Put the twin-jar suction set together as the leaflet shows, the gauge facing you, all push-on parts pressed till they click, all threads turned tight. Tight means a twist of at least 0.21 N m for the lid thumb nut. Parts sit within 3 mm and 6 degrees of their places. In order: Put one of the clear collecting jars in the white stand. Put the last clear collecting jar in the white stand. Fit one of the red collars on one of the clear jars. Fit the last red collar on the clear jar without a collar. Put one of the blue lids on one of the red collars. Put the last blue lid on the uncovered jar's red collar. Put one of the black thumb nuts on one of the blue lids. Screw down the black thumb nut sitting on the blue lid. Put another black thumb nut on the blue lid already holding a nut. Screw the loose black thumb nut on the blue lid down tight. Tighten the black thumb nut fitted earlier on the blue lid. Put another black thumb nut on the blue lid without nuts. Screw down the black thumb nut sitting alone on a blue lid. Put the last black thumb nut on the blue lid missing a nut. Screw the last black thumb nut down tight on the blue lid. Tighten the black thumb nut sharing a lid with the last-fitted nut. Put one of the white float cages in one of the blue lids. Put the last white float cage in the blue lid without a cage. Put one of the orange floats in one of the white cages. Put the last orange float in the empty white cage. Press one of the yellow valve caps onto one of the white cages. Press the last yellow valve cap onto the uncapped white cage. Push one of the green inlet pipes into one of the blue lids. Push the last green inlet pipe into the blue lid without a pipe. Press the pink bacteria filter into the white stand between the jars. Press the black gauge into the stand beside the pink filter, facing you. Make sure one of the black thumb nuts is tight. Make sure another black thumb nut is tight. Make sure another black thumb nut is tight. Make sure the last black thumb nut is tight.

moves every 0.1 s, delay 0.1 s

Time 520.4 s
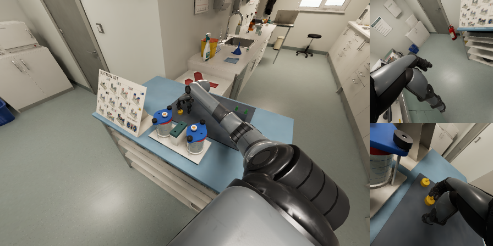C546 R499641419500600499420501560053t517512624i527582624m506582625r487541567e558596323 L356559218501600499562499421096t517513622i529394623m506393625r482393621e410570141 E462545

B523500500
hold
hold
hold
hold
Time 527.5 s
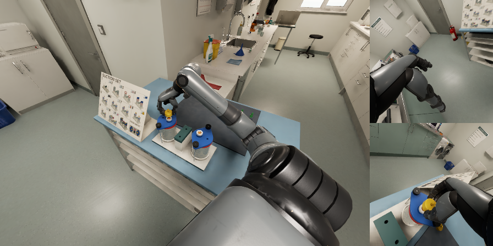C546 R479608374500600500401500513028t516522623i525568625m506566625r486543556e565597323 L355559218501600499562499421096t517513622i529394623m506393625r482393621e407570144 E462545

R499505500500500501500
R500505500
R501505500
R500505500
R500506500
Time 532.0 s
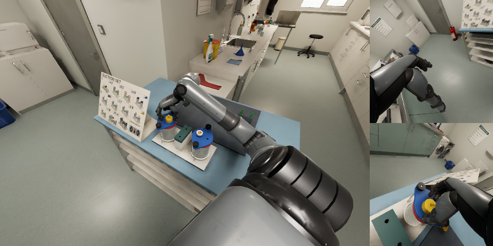C546 R479617374500600499401500513053t517511624i527581625m506581624r487541563e566599320 L355559218501600499562499421096t517513622i529394623m506393625r482393621e407570144 E462545

hold
Rr500500501
R500499500r500500501
hold
R500491500
R500479500
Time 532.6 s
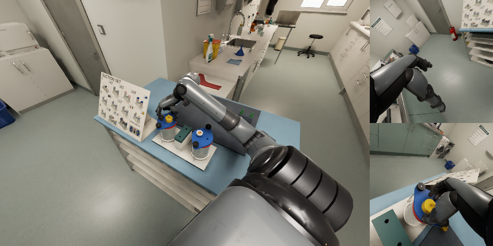C546 R479616374500600499401500513053t517511624i527581625m506581624r487540567e566599320 L355559218501600499562499421096t517513622i529394623m506393625r482393621e407570144 E462545

R500468502500501500500
R500460505500503500500
R500456513500505500500
R500455523500507500500
R500457532500508500500
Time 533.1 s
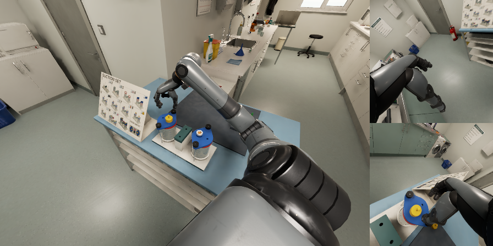C546 R479596378500600500402500518053t517511624i527581625m506581624r487540567e563593326 L355559218501600499562499421096t517513622i529394623m506393625r482393621e407570145 E462545

R499461537500507500500
R499470543500507500500
R499482549500508500500
R499500549501508500500
R499521544501508500500
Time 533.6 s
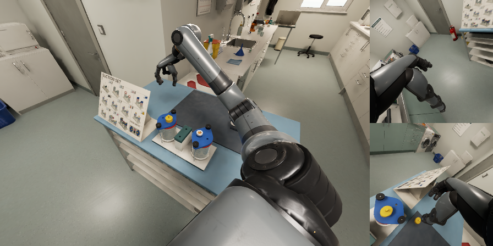C546 R478580401500600499405500532053t517511624i527581625m506581624r487540567e552578337 L355559218500600499562499421096t517513622i529394623m506393625r482393621e407570144 E462545

R500538536501508500500
R500548527501508500500
R500553519501508500500
R500555514502508500500
R500557510502507500500
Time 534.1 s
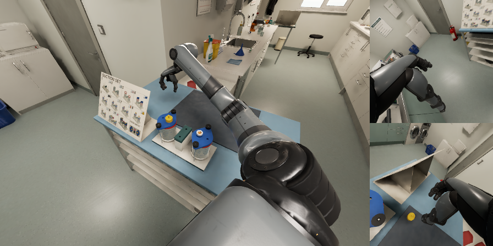C546 R478602417500600499411501546053t517511624i527581625m506581624r487540567e546580338 L355559218501600499562499421096t517513622i529394623m506393625r482393621e407570144 E462545

R500557507501507500500
R500556504501508500500
R500554502501507500500
R501548500501506500500
R500538499500505500500
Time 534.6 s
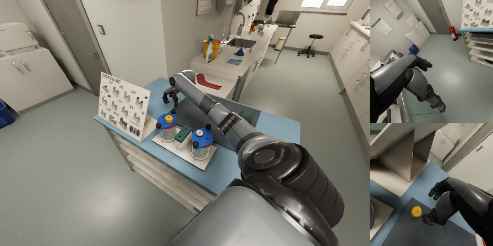C546 R478631420500600499418500557053t517511624i527581625m506581624r487540567e544590333 L355559218501600499562499421096t517513622i529394623m506393625r482393621e407570144 E462545

R499525499
R500511500501501500500
hold
hold
hold
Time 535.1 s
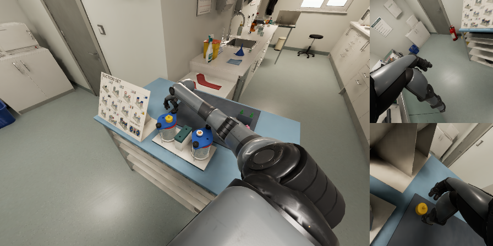C546 R478640420500600500420500561053t517511624i527581625m506581624r487540567e543594331 L355559218501600499562499421096t517513622i529394623m506393625r482393621e407570144 E462545

hold
R499511500
R499522500
R499525500
R499522500
R500518499
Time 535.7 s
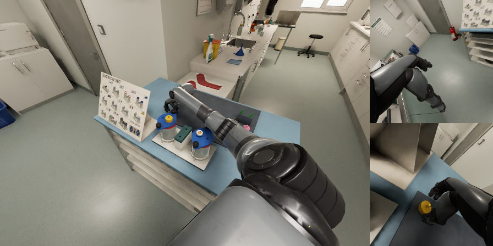C546 R478647420500600500420500560053t517511624i527581625m506581624r487540567e541595330 L355559218501600499562499421096t517513622i529394623m506393625r482393621e407570144 E462545

R501514500
R501508500
R500504500500500499500
hold
hold
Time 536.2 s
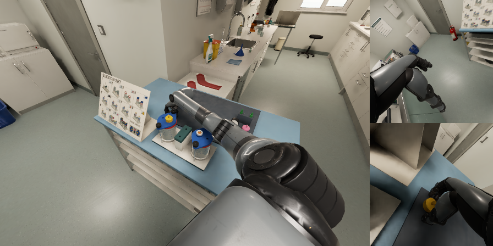C546 R478653420500600499420501560053t517511624i527581625m506581624r487540567e539596330 L355559218501600499562499421096t517513622i529394623m506393625r482393621e407570145 E462545

R500501500t500503500i500497500m500497500
R501500500500500500500t500505500i500495500m500495500
R501499500m500495500
Rt500505500i500495500m500495500
Rt500504500i500495500m500495500
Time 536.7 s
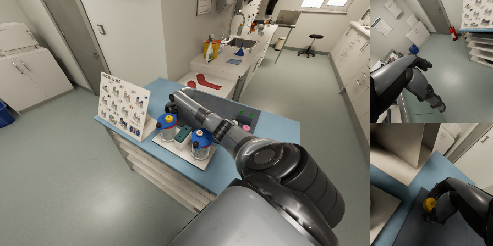C546 R478653420500600499420501560044t517516624i526577625m506577624r487540567e540596330 L355559218501600499562499421096t517513622i529394623m506393625r482393621e407570144 E462545

Rt500504500i500495500m500495500
Rt500504500i500495500m500495500
Rt500504500i500495500m500495500
Rt500505500i500495500m500495500
R500500500t500501500i500499500m500499500
Rt500510498i500496499m500496499r500500499
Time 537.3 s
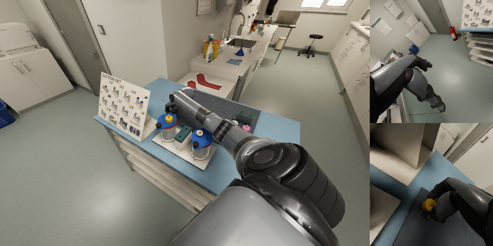C546 R478653420500600499420501560032t517520624i526569625m506569625r487540567e540596329 L355559218501600499562499421096t517513622i529394623m506393625r482393621e407570144 E462545

Rt501521495i499491498m500492497r500500497
Rt502527492i499487496m500488495
R500497500r500500497
R500485500t502519495i499489497m500489496r500500497
R500471500i499490498m500490497r500500497
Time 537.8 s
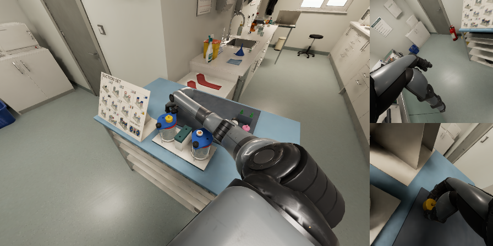C546 R478652420500600499420501560029t516523623i525568624m506569624r487540564e540596330 L355559218501600499562499421096t517513622i529394623m506393625r482393621e407570144 E462545

R500459500r500500497
R500452500r500500497
R500449500t503520495m500489496
R500448500t503523494i499488497m500488496r500501498
R500449500t504525493i499487496m500487495r500501498
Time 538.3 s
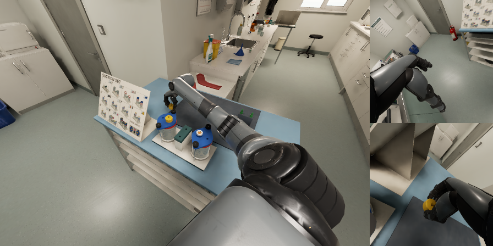C546 R478630420500600499420501560029t516523623i525568625m506569625r487540559e544591332 L355559218501600499562499421096t517513622i529394623m506393625r482393621e407570144 E462545

R500452500t503527492i499486496m500486495
R500462500t503520495i499490497m500490496r500501498
R500473500t502519496m500490497
R500486500r500502499
R500496500r500501500
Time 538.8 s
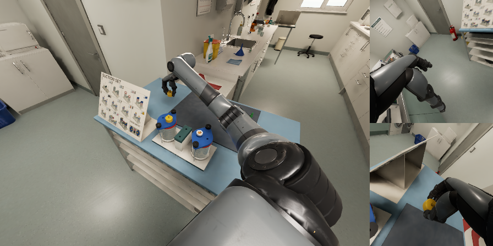C546 R478608420500600499420501560029t517522624i525568625m506568624r487542556e545584336 L355559218501600499562499421096t517513622i529394623m506393625r482393621e407570144 E462545

hold
hold
B496500499
B485500496
B470500492
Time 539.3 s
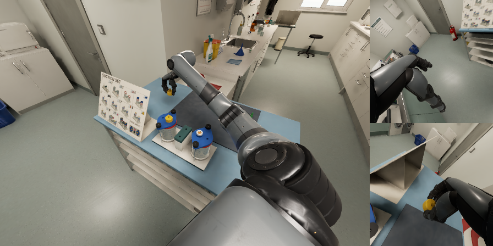C546 R478607420500600499420501560029t517522624i525568624m506568625r486543556e545584336 L355559218501600499562499421096t517513622i529394623m506393625r482393621e407570144 E462545

B457500488
B448501486
B445501485
B448501486
B455501490
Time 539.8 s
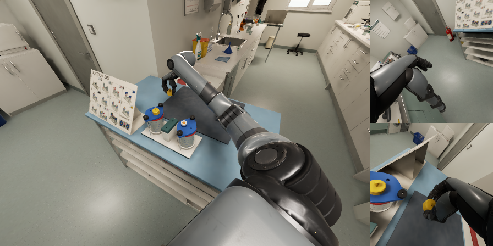C546 R478606420500600499420501560029t517522624i525568624m506568625r486543556e544584337 L355558218500600499562499421096t517513622i529394623m506393625r482393621e406570145 E462545

B469500493
B484500498
hold
R497503504499500499500
hold
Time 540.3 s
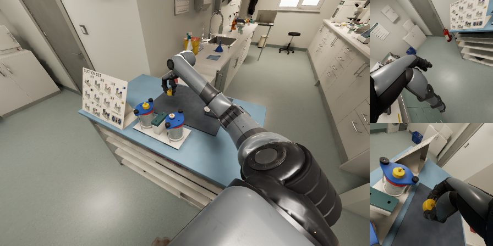C545 R478606420500600499420500560029t517522624i525568624m506568625r486543556e544584337 L355558218500600500562500422096t517513622i529394623m506393625r482393621e406570145 E462545

Rt503520495i499491498
hold
hold
hold
hold
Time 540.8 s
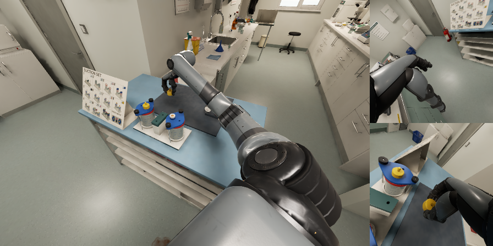C546 R478606420501600499420501560029t518522624i525568625m506568625r486543556e544583337 L355559218500600499562499421096t517513622i529394623m506393625r482393621e407570145 E462545

R501498487500496500500
R504494471500492500500
R508491460500489500500t502521494i499490497m500490496
R508491454500487500500t502524494i499488497m500489496
R507494451500486500500t502526492i499487496m500487495
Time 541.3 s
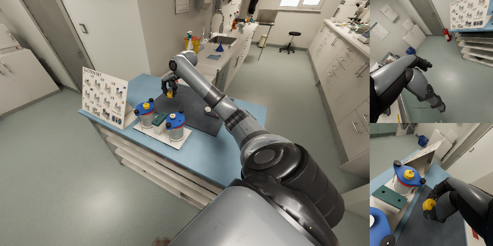C546 R479604410501600499414501552029t518522624i525568625m506568625r486543556e551587333 L355559218501600499562499421096t517513622i529394623m506393625r482393621e407570144 E462545

R507496451499486500500t502527492
R507499452499486500500t503527492
R506503455499487500500
R505509468499490500500
R503514482499493500500
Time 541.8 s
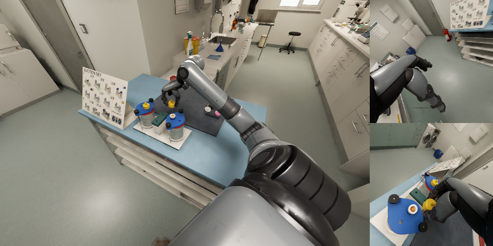C546 R483603384501600501404500529029t517523624i525568624m506568625r486543556e565594325 L355559218501600499562499421096t517513622i529394623m506393625r482393621e407570144 E462545

R501511493t503524493i499489497m500488495
Rt502519495i499491498m500490496
hold
hold
hold
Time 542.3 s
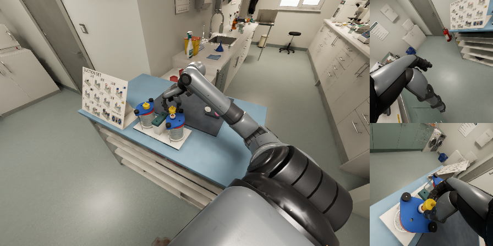C546 R484607379501600500403501523029t517522624i525568625m506568624r486543556e567596322 L355559218501600499562499421096t517513622i529394623m506393625r482393621e407570144 E462545

hold
R499501500
R499503499
R499505499499500500500
R499505499
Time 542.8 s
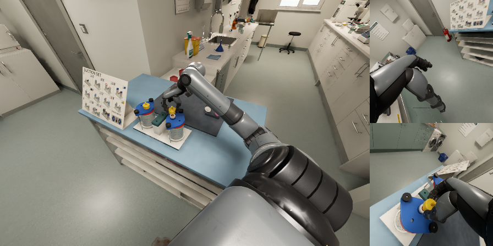C546 R484608379501600500403501523029t517522624i525568625m506568624r486543556e567596322 L355559218501600499562499421096t517513622i529394623m506393625r482393621e407570144 E462545

R499505499
R500506499
R500505500
R500505500
R500505500
